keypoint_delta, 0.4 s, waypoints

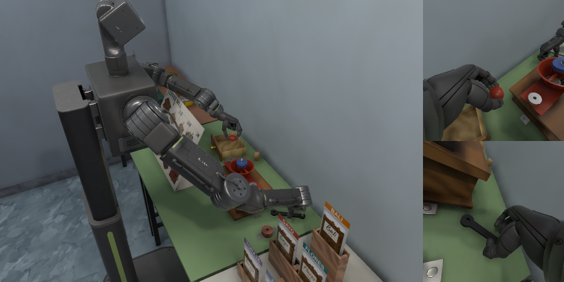R 251 1037 987, -10 99 2, 22 0 98, 17, tips 14 18 90, 14 61 92, 6 36 62, -8 34 56, -18 33 50. L 49 866 1263, 8 93 -37, -98 0 -20, 23, tips 12 -20 104, 20 -56 105, 5 -57 105, -9 -36 47, -18 -35 43. Base. Camera 1058, -3 57 82, 100 5 0

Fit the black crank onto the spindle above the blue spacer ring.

R499524502499500496502500505t500500500i500500500m500501499r500500500l500500500 L500500500514500503486500497t500492499i499504499m501505498r500500500l500500500 B500500500
